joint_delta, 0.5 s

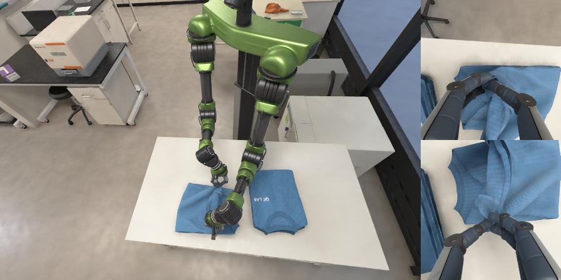R joints -46 18 93 37 -88 98, 427 228 934, 24 18 -95, 62 -79 0, 0, tips 0 -7 144, 12 4 146, -12 5 145. L joints 23 18 94 36 -91 111, 598 378 934, 11 9 -99, 64 -77 0, 0, tips 0 2 141, 12 -7 147, -12 -12 144. Torso joints 664. Base. Camera 667 536 1960, -33 -46 -83, -73 67 -8

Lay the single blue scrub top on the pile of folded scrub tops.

R481511450504520498501t500527482i500477486m500479488 L526493474514495468501t500478486i500524486m500519491 B500500500
